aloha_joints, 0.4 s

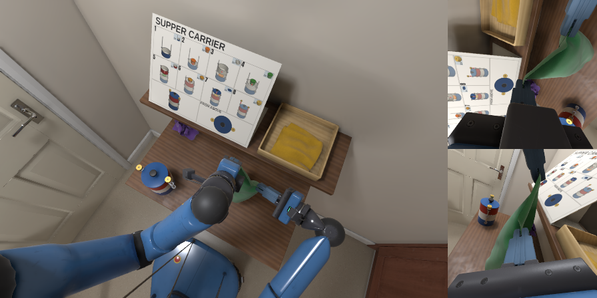R joints 13 6 101 76 -96 70, 499 -91 349, 18 95 -25, 82 -1 57, 2. L joints -39 14 129 -32 -105 -68, 503 17 433, 70 8 -71, -71 0 -70, 2. Torso joints 841. Base. Camera 293 -51 1037, 36 17 -92, 47 -88 2
[-0.683, 0.238, 2.254, -0.551, -1.838, -1.186, 0.02, 0.227, 0.101, 1.769, 1.335, -1.679, 1.222, 0.02, 0.841, 0.000, 0.000, 0.000]

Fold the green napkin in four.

[-0.683, 0.238, 2.254, -0.551, -1.838, -1.186, 0.03, 0.227, 0.101, 1.768, 1.335, -1.679, 1.221, 0.18, 0.841, 0.000, 0.000, 0.000]
